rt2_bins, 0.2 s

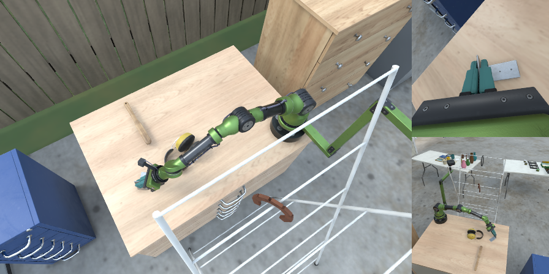R 736 -106 60, 63 -34 -70, -60 -78 -17, 6. Camera 674 303 1106, -25 -38 -89, -84 54 0

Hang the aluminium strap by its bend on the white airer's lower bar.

0 128 128 130 128 128 128 254
